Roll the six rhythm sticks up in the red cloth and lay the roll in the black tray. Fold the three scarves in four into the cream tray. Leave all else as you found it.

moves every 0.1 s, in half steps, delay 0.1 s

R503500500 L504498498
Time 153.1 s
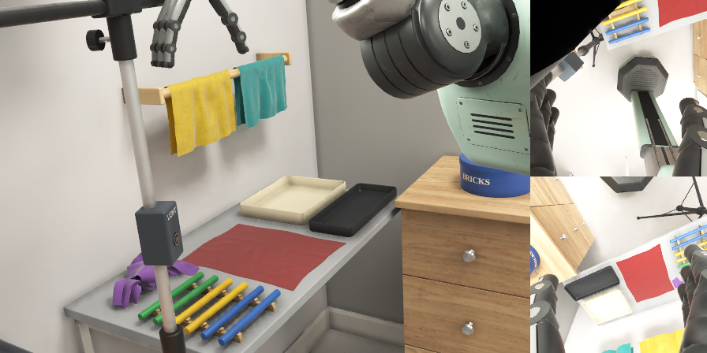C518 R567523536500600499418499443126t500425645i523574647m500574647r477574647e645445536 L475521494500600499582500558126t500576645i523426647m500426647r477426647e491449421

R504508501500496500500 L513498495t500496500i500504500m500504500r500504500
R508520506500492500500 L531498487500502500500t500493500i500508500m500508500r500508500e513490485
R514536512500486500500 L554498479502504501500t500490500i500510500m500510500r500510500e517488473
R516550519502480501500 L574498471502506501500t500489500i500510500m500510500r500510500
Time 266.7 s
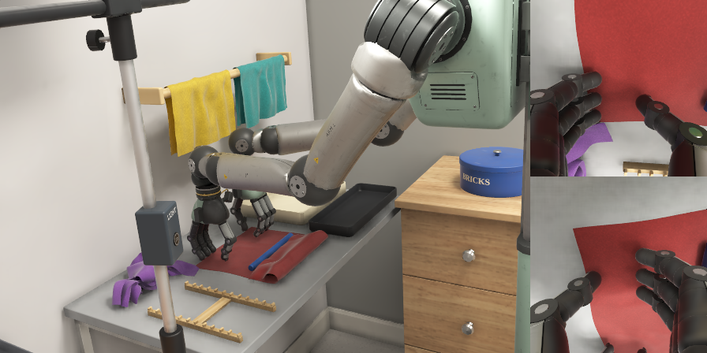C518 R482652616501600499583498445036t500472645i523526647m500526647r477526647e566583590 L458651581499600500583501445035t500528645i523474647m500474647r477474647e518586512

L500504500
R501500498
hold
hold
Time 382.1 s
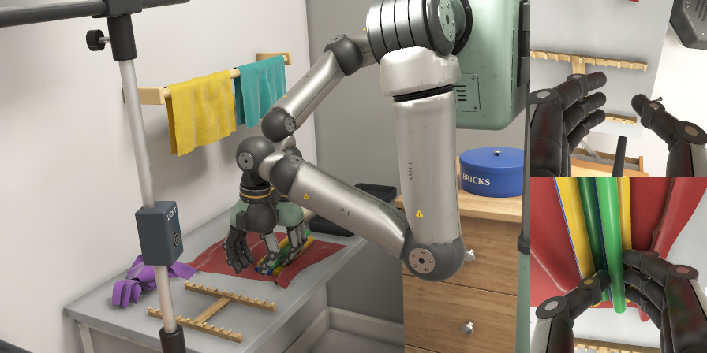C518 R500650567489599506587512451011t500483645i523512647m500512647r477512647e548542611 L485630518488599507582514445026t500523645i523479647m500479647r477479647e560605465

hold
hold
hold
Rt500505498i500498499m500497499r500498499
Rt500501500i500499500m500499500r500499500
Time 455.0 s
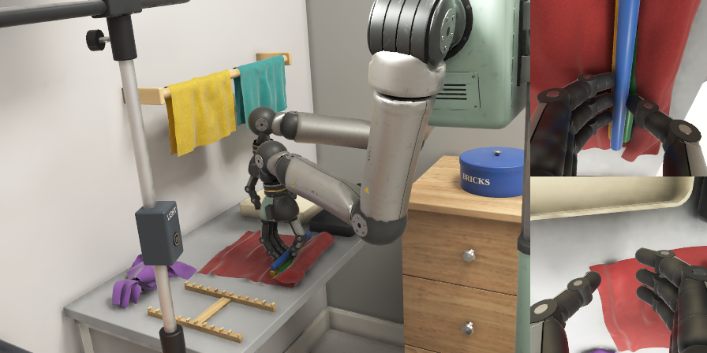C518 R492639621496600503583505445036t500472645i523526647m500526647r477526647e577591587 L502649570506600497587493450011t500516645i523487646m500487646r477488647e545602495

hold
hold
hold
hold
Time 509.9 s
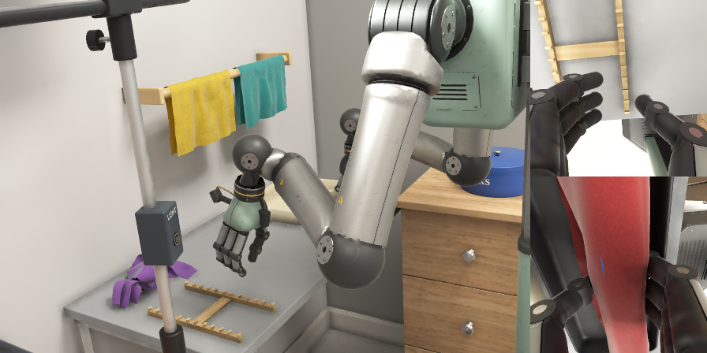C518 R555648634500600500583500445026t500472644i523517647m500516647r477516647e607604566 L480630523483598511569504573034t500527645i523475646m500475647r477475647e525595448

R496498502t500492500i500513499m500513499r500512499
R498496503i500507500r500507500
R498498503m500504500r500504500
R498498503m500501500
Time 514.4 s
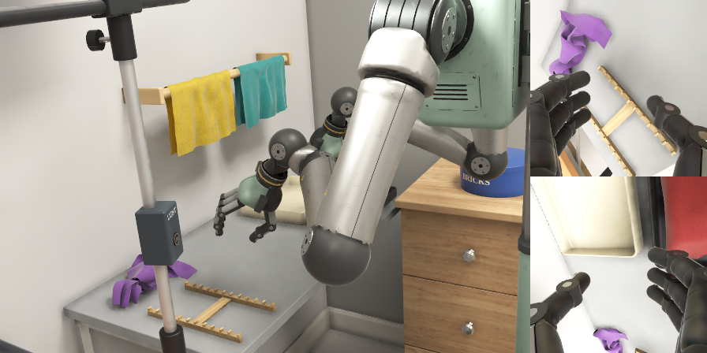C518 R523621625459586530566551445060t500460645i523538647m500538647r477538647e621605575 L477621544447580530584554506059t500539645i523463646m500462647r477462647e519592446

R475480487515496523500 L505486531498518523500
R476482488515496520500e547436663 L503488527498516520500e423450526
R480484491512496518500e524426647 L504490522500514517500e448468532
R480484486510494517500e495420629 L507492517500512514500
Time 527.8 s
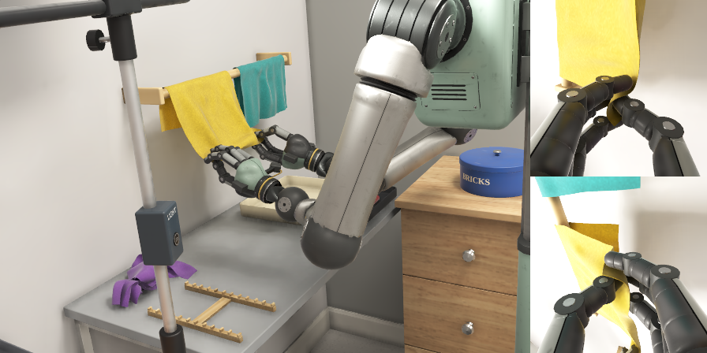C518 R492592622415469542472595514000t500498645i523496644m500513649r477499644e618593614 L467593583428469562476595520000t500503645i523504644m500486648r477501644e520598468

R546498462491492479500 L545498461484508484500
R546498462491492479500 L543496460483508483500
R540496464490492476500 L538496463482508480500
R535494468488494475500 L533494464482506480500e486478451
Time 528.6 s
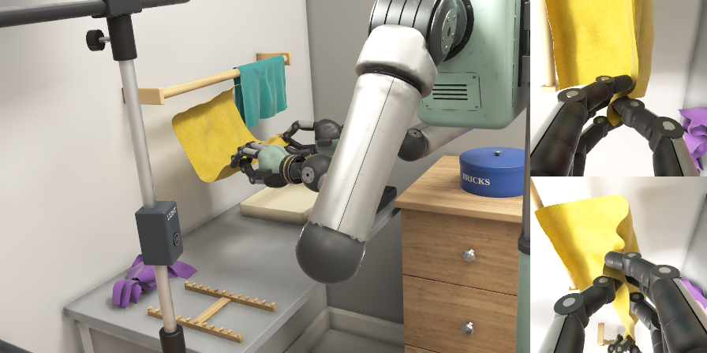C518 R508591607406508534508600498000t500498645i523496644m500513649r477499644e636586624 L483591568432508573505600494000t500503645i523504644m500486648r477501644e517590443

R498466489493496485500 L495466489488504489500
R485456497 L483456496
R475454504 L475454504
R471456509 L471456509
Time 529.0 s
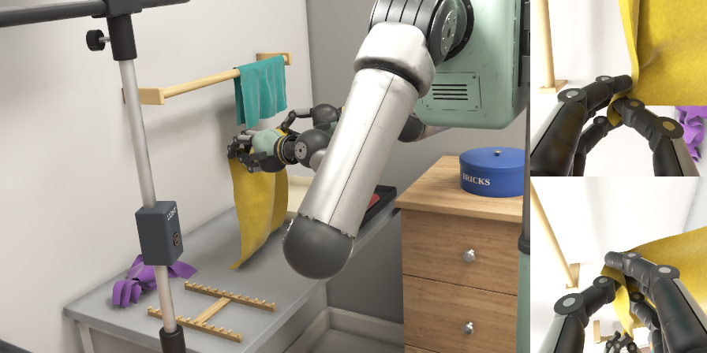C518 R505583605407518532517598494000t500498645i523496644m500513649r477499645e632584627 L480583567435518574512598487000t500503645i523504644m500486648r477501644e511586441

R469460513 L468460511
R465466515 L465466515
R464474516 L462474515
R464480516 L462480515e464474506
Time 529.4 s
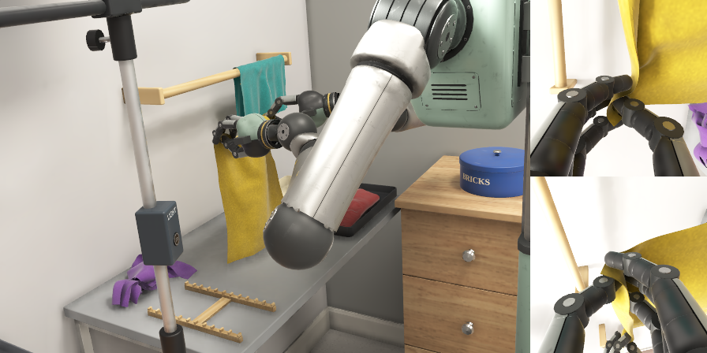C518 R497576609407518532517598494000t500498645i523496644m500513649r477499645e624583629 L472576570435518574512598487000t500503645i523504644m500486648r477501644e505582443

R461486517 L461486517e465474507
R461490517 L461490517
R461488517 L460490518
R463490518500498500500 L461490517
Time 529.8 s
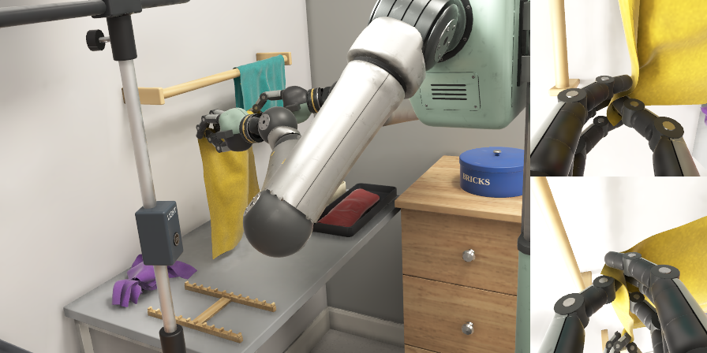C518 R488573613407517532516598494000t500498645i523496644m500513649r477499645e618580632 L463574574434518573512598487000t500503645i523504644m500486648r477501644e498577445

R471492514 L471490514
R481492509 L479492509
R490494503
hold
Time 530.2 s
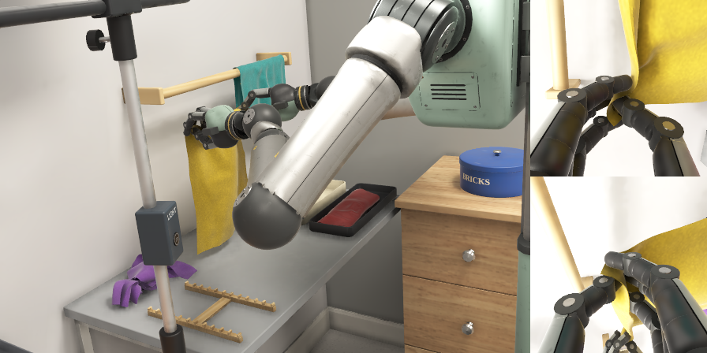C518 R483572615407518531517598494000t500498645i523496644m500513649r477499645e615579633 L457572577435518574512598487000t500503645i523504644m500486648r477501644e496576446

hold
L503498500
hold
R503500500
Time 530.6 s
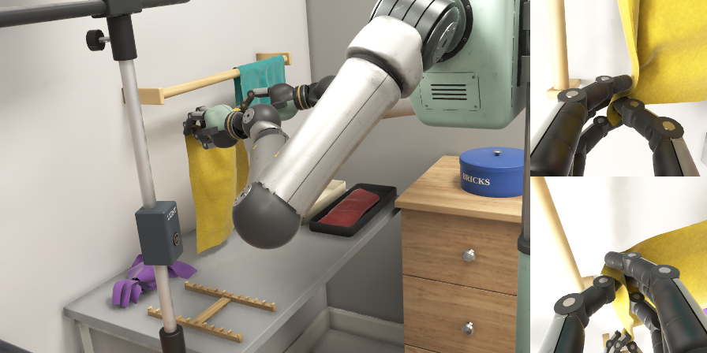C518 R483572615407518531517598494000t500498645i523496644m500513649r477499645e615579633 L457572576435518574512598487000t500503645i523504644m500486648r477501644e496575446

hold
R503500500 L502498501
R503500500
L503498500
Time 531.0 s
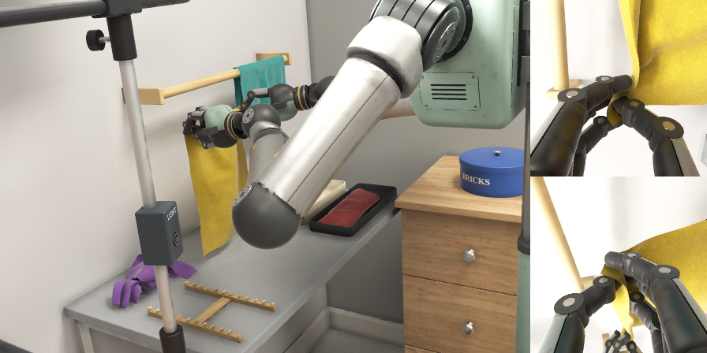C518 R483572615407518531517598494000t500498645i523496644m500513649r477499645e615579633 L457572577435518574512598487000t500503645i523504644m500486648r477501644e496576446

hold
hold
hold
hold
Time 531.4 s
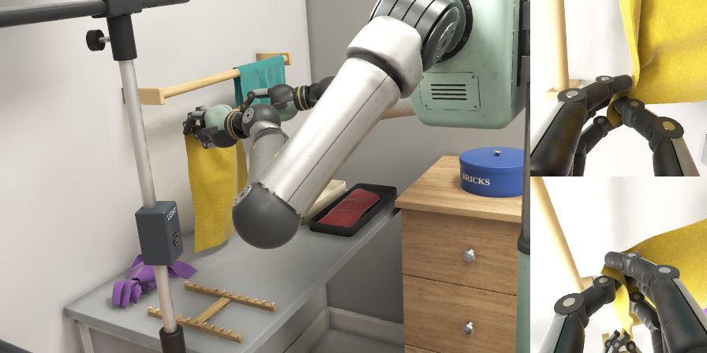C518 R483573616407518531517598494000t500498645i523496644m500513649r477499645e615579633 L457572577435518574512598487000t500503645i523504644m500486648r477501644e496576446

hold
hold
hold
hold
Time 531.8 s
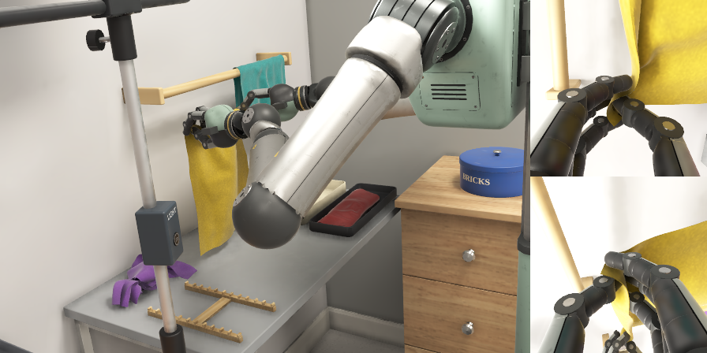C518 R483573616407518531517598494000t500498645i523496644m500513649r477499645e615579633 L457572577435518574512598487000t500503645i523504644m500486648r477501644e496576446

hold
hold
hold
hold
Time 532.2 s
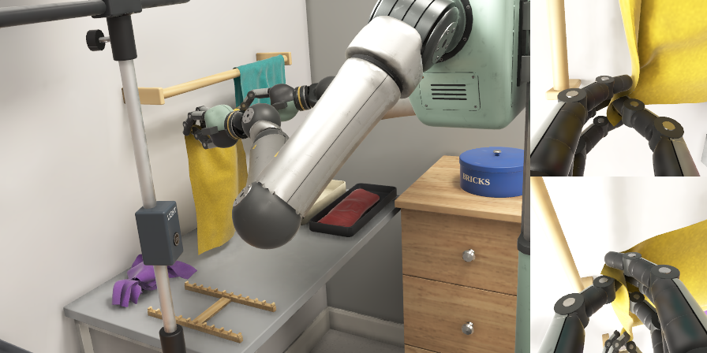C518 R483573616407518531517598494000t500498645i523496644m500513649r477499645e615579633 L457572577435518574512598487000t500503645i523504644m500486648r477501644e496576446

hold
hold
hold
hold
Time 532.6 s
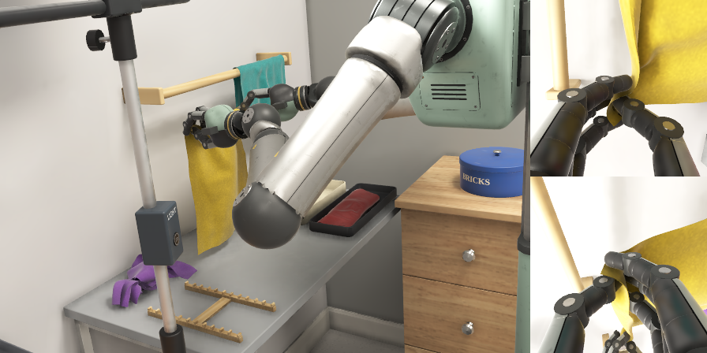C518 R483573616407518531517598494000t500498645i523496644m500513649r477499645e615579633 L457572577435518574512598487000t500503645i523504644m500486648r477501644e496576446

hold
hold
hold
R509504494500500497500 L509504494498500499500
R517510490499500494500 L517510490495500497500
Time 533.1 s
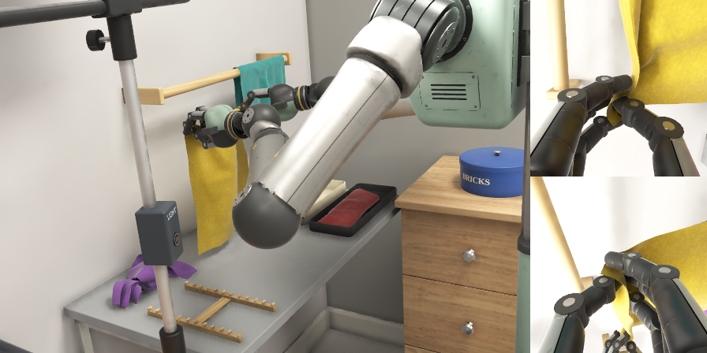C518 R483573616407518531517598494000t500498645i523496644m500513649r477499645e615579633 L457572577435518574512598487000t500503645i523504644m500486648r477501644e496576446

R525516486497500490500 L525516486493500493500
R528520481496500488500 L528520481491500491500
R532524479495500487500 L531524480490500490500
R532526479495500487500 L531526480490500490500e501494488
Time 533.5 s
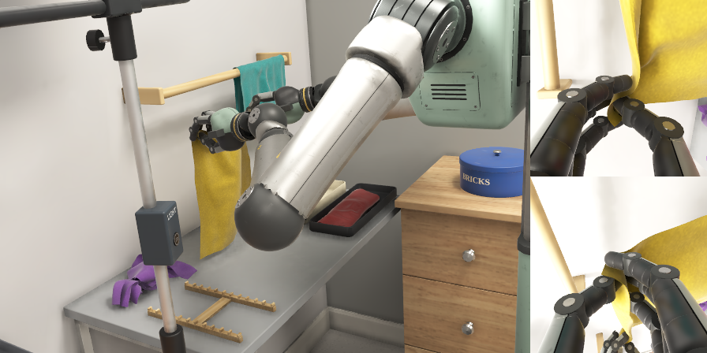C518 R487576613408524531523597492000t500498645i523496644m500513649r477499645e617579633 L462576574436524573516597482000t500503645i523504644m500486648r477501644e497576444

R529526479495500487500 L530526482490500490500
R528528481496500485500 L528528481488498489500
R528528481496502485500 L530528482488498489500
R528528481495502487500 L529528484488500489500
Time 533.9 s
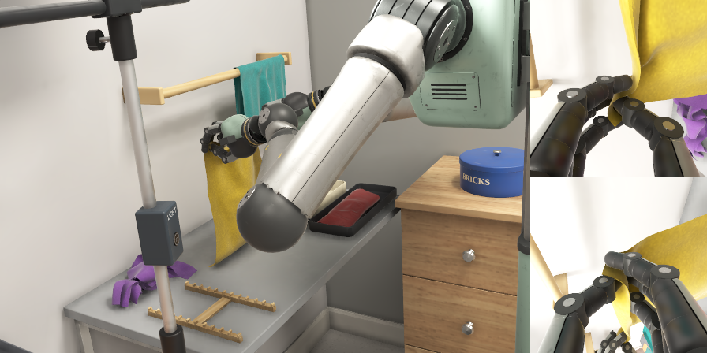C518 R494582608411535530533594489000t500498645i523496644m500513649r477499645e620580632 L468582570438535570524594474000t500503645i523504644m500486648r477501644e498575441

R528528481493502485500 L529528484488500489500
R528526481495500487500 L529528484490498490500
R527528480495500487500 L530530482490498490500
R528530481495502487500 L530530482488498489500
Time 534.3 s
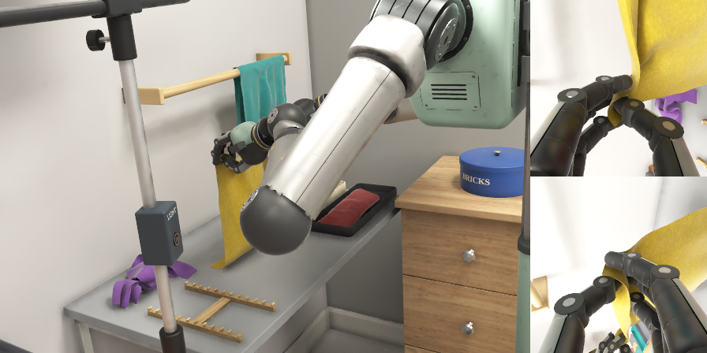C518 R499589605416545529543589485000t500498645i523496644m500513649r477499645e621581631 L474589566440545566531589467000t500503645i523504644m500486648r477501644e499575440

R527528480495502487500 L529528484489498492500
R527528480496500485500e498496506 L529530484490500490500
R528528478494500484500e500490510 L529530484488500489500
R528528481495502487500e503500500 L530528482488498489500
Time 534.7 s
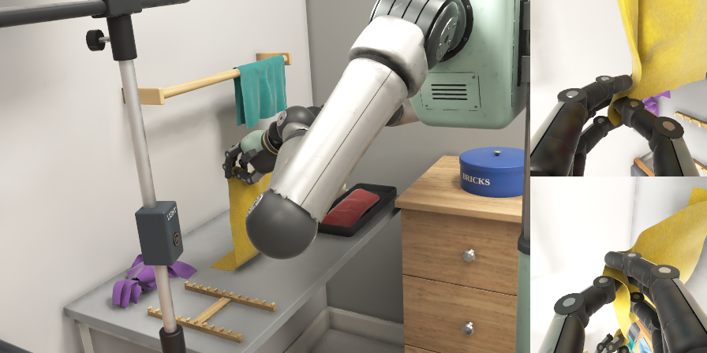C518 R505596601422555528552583481000t500498645i523496644m500513649r477499645e622581631 L480596562444555561538583460000t500503645i523504644m500486648r477501644e502577439

R528528481495502487500e508512486 L532528483490498490500
R531530477493502485500e512520479 L532530483490500490500
R528528478495502487500e512522476 L529530484488500489500
R528530478495500487500 L528532481488498489500
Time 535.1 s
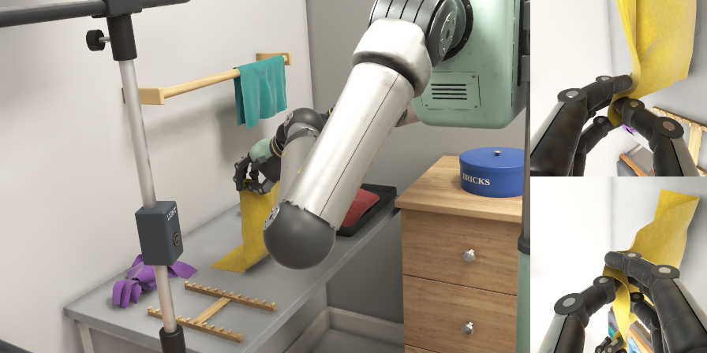C518 R512603597429566527561575476000t500498645i523496644m500513649r477499645e623582630 L486603558448565556545576453000t500503645i523504644m500486648r477501644e515587438

R528528481495500487500 L528532481490498490500
R528528481496502485500 L527530482489498492500
R527530480496502485500 L527530482488498489500
R524528483495502487500 L525528486490498490500
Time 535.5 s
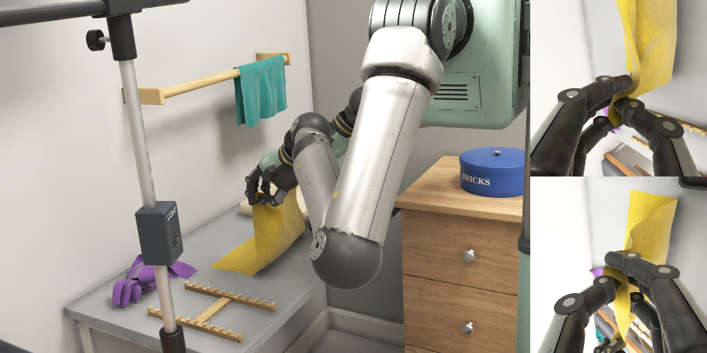C518 R517609593436573525568569474000t500498645i523496644m500513649r477499644e625585626 L491609554452572550550569448000t500503645i523504644m500486648r477501644e522591439

R523522485495500489500 L525524486491498491500
R515514489497500493500 L515514489493500495500
R507508493498500496500 L509508494
L504502498498500499500
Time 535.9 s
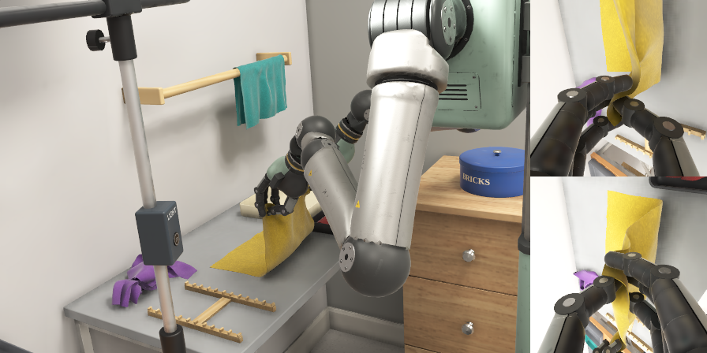C518 R522615590442579523573562471000t500498645i523496644m500513649r477499644e628589621 L496615552457579544555562444000t500503645i523504644m500486648r477501644e533595440

hold
R503498500
hold
hold
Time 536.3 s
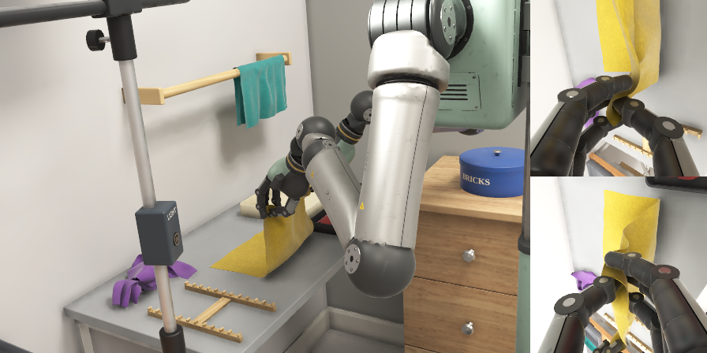C518 R522615590443579522573561471000t500498645i523496644m500513649r477499644e628589620 L496615551457579544555561444000t500503645i523504644m500486648r477501644e534596441

hold
hold
hold
hold
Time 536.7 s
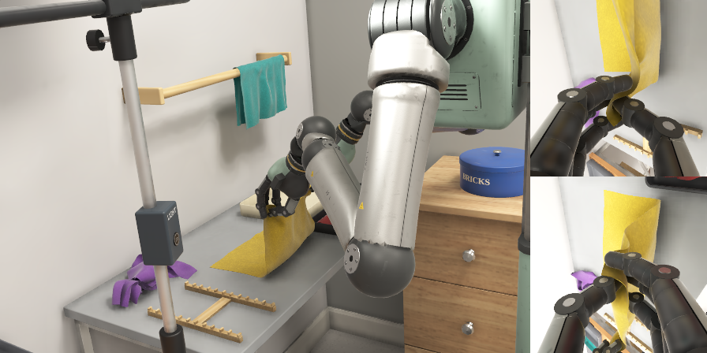C518 R522615590443579522573561471000t500498645i523496644m500513649r477499644e628589621 L496615551457579544555561444000t500503645i523504644m500486648r477501644e534596441

R495502504500502497500 L494502505498498499500
R488506511497504493500 L488508511495496497500
R482512519495504489500e498550413 L482514519491496491500
R478516524495506487500e490548403 L475516522488496489500
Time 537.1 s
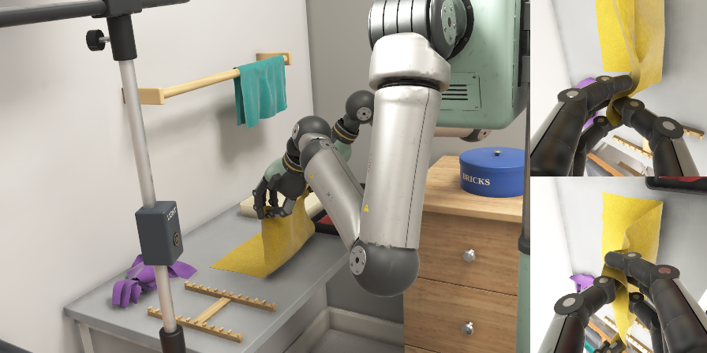C518 R520616591446581522575558469000t500498645i523496644m500513649r477499644e627593615 L494616553458581541557559443000t500503645i523504644m500486648r477501644e537598445

R476520527493506485500e475538411 L476518524489494488500
R475520529493506485500e462526429 L473518525489494488500
R474522526494506484500e457518440 L471522524489494488500
R476520524496506485500 L472522522488494489500
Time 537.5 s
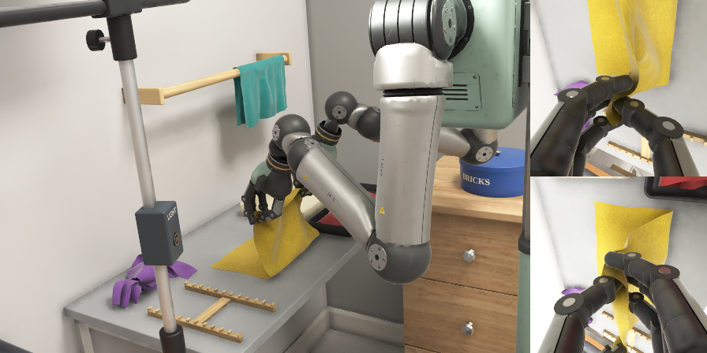C518 R513622598458589519580546462000t500498645i523496644m500513649r477499644e620602592 L487622559466589532566546441000t500503645i523504644m500486648r477501644e546604467

R477520523495504487500 L475522522488494489500
R477522523492504487500e451504458 L476522520489494488500
R478526521492506487500e452502461 L477524518491496489500
R479526519492506487500e451498475 L479526519491496489500
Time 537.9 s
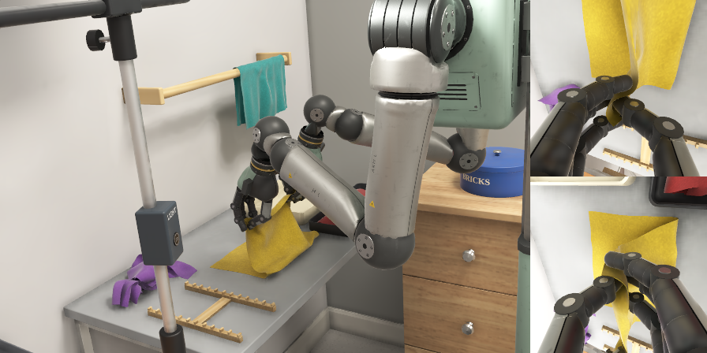C518 R508627603469594516583535457000t500498645i523496644m500513649r477499644e610603584 L482627564473594523572535440000t500503645i523504644m500486648r477501644e543604479

R476526520493504485500e448494483 L476528520491494489500
R476526520493504485500e448490488 L477526518489494488500
R478526521492506487500e450488491 L477526518489496488500
R479526519492506487500e452488495 L477528518491496489500
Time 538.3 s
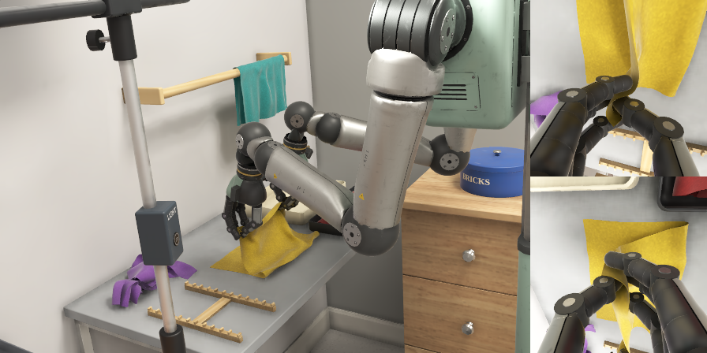C518 R503634608480597511585523452000t500498645i523496644m500513649r477499644e599601581 L477634569482597514577523441000t500503645i523504644m500486648r477501644e538602490

R481526516494504488500e452486498 L480528515491496489500
R482524515494504488500 L481524513492496490500
R482524515494504488500 L484524513494496491500
R484524513492504490500 L484524513492496490500
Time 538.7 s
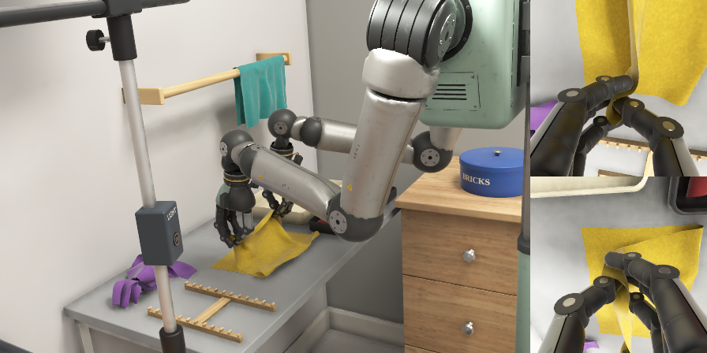C518 R499639611488599507585513448000t500498645i523496644m500513649r477499645e592599581 L473639572489599508580514442000t500503645i523504644m500486648r477501644e534599496

R486524512494504491500 L484524513492496490500
R486524512494504491500 L485524511492496490500
R486522512492504490500 L486522510492496490500
R486520510492502490500 L486520510494496491500
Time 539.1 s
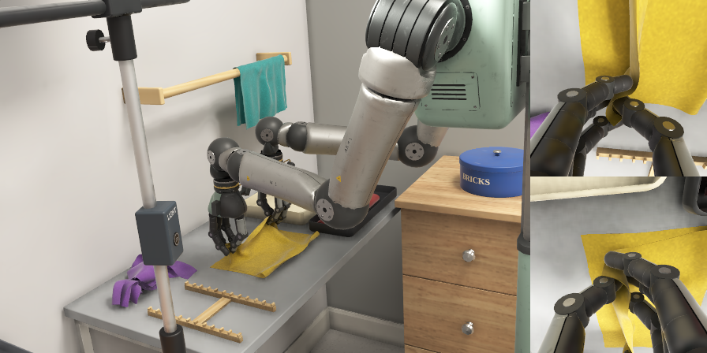C518 R496645614496600502584504445000t500498645i523496644m500513649r477499645e584596583 L469645574497600502583503444000t500503645i523504644m500486648r477501644e529596503

R490516508496502492500 L490518508495498494500
R494514505497500493500 L494514505496500495500
R495512504498500496500 L495512504498500496500
R496512502496500495500 L496512502496500495500
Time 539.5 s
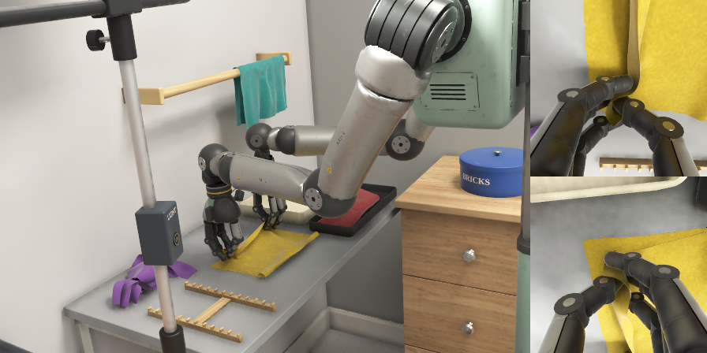C518 R494649616503600498583497445000t500498645i523496644m500513649r477499645e577592586 L467649576503600498584497445000t500503645i523504644m500486648r477501644e525592508

R496510502 L496510502496500495500
R499506502498500496500e481484513 L499508502
hold
R503498500 L501498498500502500500i500501500
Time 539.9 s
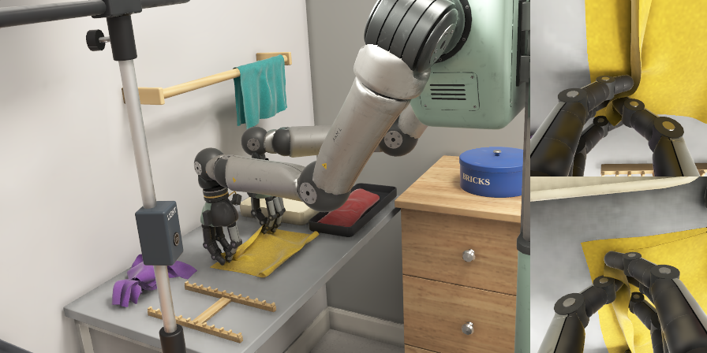C518 R493651616506600496583493445000t500498645i523496644m500513649r477499645e573589588 L466652577505600496583493445000t500503645i523505643m500486648r477501644e523589511

hold
L501498498500500500500
hold
hold
R500498500 L502500497
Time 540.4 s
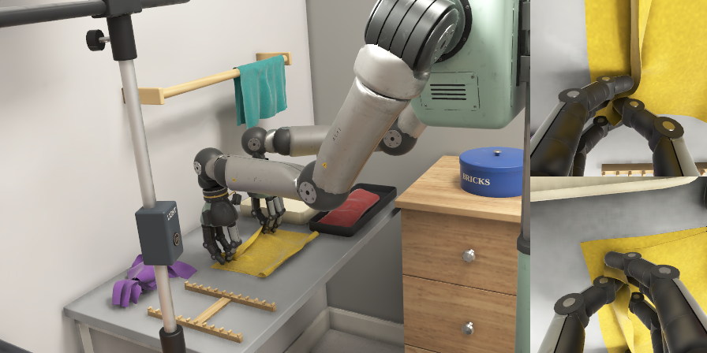C518 R493651616506600496583493445000t500498645i523496644m500513649r477499645e573589588 L466652577506600496583493445000t500503645i523505644m500486648r477501644e523589511

R500496500 L501500496
hold
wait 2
Rt500509495i500503501m500489496r500501500 L500496500t500490495i500498501m500512496r500498501
R499496502t500495499i500514503m500499498r500512502 L500494500t500505499i500485503m500502498r500487503
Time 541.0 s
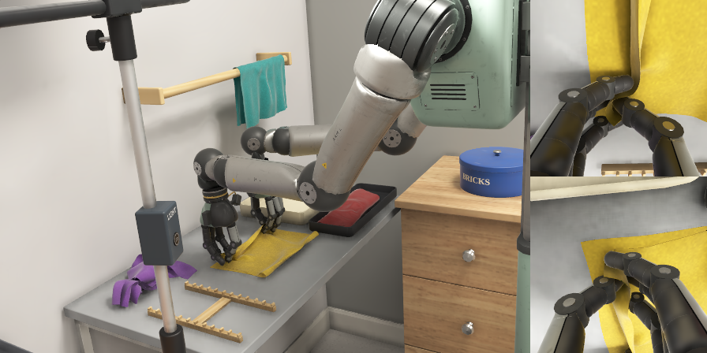C518 R492651616506600496583493445000t500498645i523496644m500513649r477499645e573588588 L466652576506600496583493445000t500503645i523505644m500486648r477501644e522589511

Rt500478500i500521502m500511498r500522502 L499494502t500519500i500472503m500490498r500477503
R499494502t500473500i500524501m500513498r500525501 L497494500t500524500i500478501m500486498r500474502
R497494500m500515499r500519501 L496494502t500522500i500485500
R496496502i500514501m500509500r500511500 L498494503t500515500i500488500
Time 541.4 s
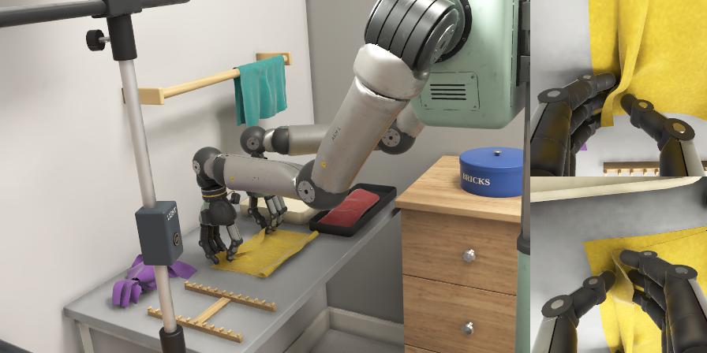C518 R492651617506600496583493445024t500480645i523517646m500522647r477521646e572588588 L465651577506600496583493445024t500519645i523482646m500477647r477479647e522588512

R496496502 L498494503
R498496503m500501500 L496496502t500504500r500498500
R496496502 L496496502
R496496502 L496496502
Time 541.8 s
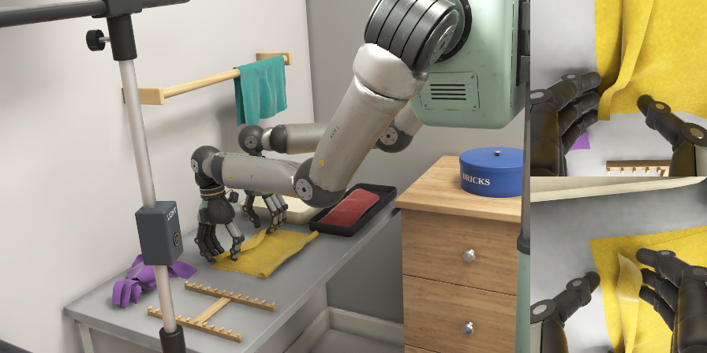C518 R491650618506600496583493445039t500471645i523527647m500528647r477528647e571587589 L464651578506600496583493445039t500529645i523473647m500472646r477473647e521588512

R496496502i500501500 L496496502
R496496502 L496496502
R496496502 L496494502
R497496500 L496494502
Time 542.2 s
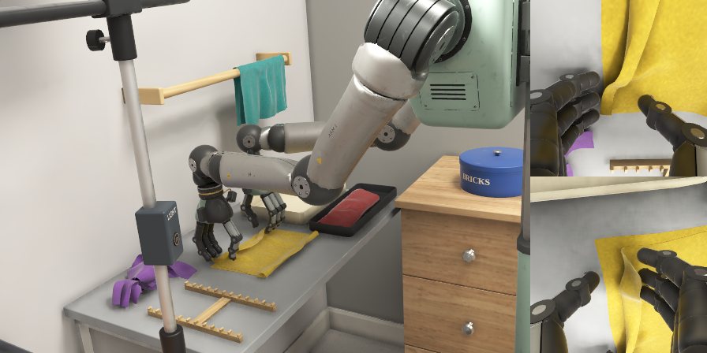C518 R489650619506600496583493445039t500470645i523528647m500528647r477528647e570585590 L462650578506600496583493445040t500530645i523472647m500472646r477472647e520586514

R499496502 L496496502
R498494503
R499496502 L500498500
hold
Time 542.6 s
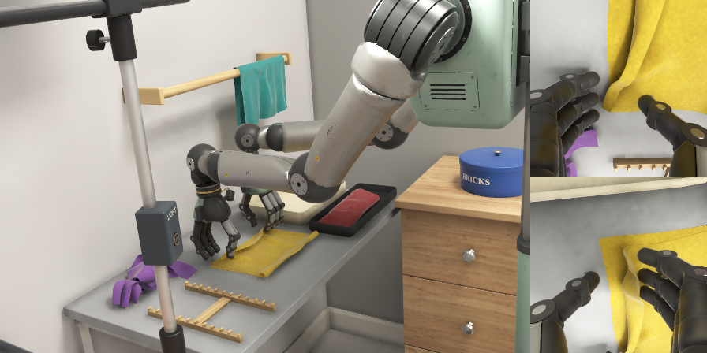C518 R488649619506600496583493445039t500470645i523528647m500528647r477528647e569585590 L461650579506600496583493445040t500530645i523472647m500472646r477472647e519586514

hold
hold
hold
R503502495504500505500 L504502501504500505500
R503506492508500513500 L506506502508500510500
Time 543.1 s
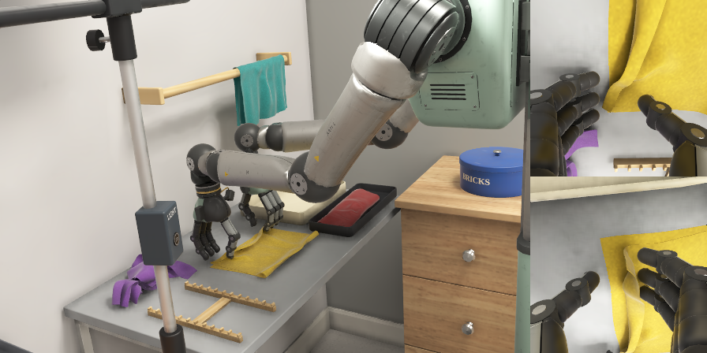C518 R488649619506600497583493445039t500470645i523528647m500528647r477528647e569585590 L461650579505600496583494445040t500530645i523472647m500472646r477472647e519586514

R501508491510500517500 L505508503510500517500
R497508493512500518500 L499506509512500518500
R491504499508500513500 L491504513508500513500
R488500506504500508500 L482500515504500508500
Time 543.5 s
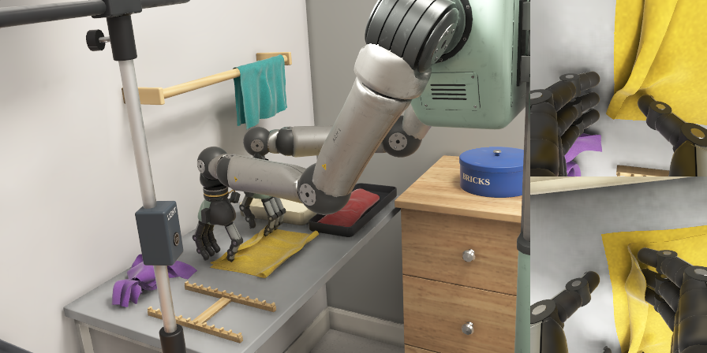C518 R488652618494600504583508445039t500470645i523528647m500528647r477528647e576590589 L461652581494600504583507445040t500530645i523472647m500472646r477472647e522590509

R483498510502500504500 L480498515504500505500
R483498510502500504500 L481498513
R483496510502500504500 L481496513503500502500
R486496510502500504500 L481494513504500505500
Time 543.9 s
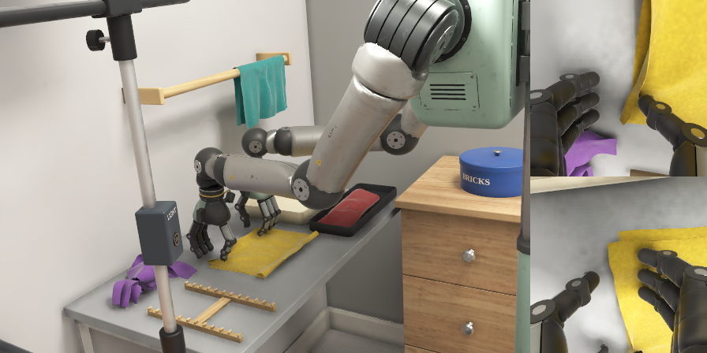C518 R483652620490599506583512445039t500470645i523528647m500528647r477528647e575589591 L456652585491599506583511445040t500530645i523472647m500472646r477472647e519587512

R485494511503500502500 L482496512
R482496512503500502500 L482496512
R481496513 L484496513502500501500
R482494512 L485494511
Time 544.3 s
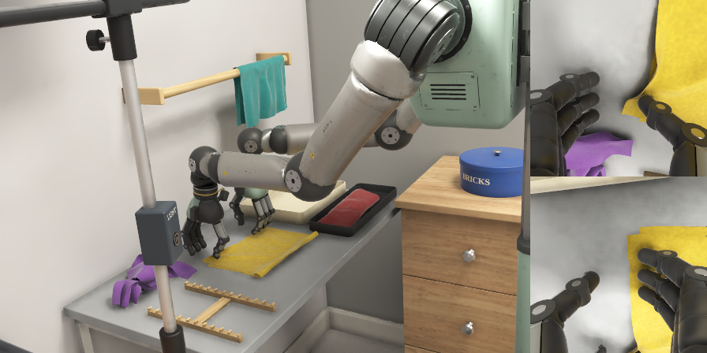C518 R479651623489599508583514445039t500470645i523528647m500528647r477528647e571586593 L452651588489599507583513445040t500530645i523472647m500472646r477472647e516584515

R482488512 L486490510
R484484508 L486484510
R488478506 L491480506
R495474504 L495474504
